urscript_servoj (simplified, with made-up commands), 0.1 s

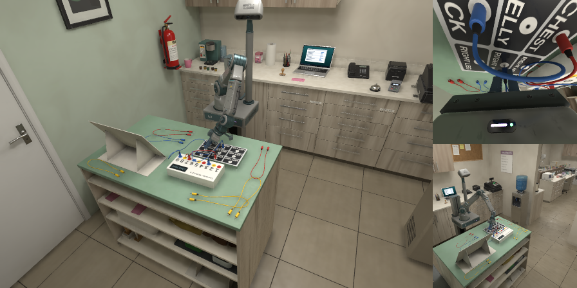R joints -51 42 -28 110 -31 39 121, 536 116 57, 26 -56 -79, 91 41 0, 12. Torso joints 570. Base. Camera 1626 830 996, -70 -41 -58, -47 88 -6
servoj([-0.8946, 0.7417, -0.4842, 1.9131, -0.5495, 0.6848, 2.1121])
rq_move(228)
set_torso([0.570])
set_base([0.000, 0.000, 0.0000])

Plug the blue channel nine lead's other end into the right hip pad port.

servoj([-0.8907, 0.7720, -0.4830, 1.9095, -0.5477, 0.6597, 2.1233])
rq_move(255)
set_base([0.000, 0.000, 0.0002])
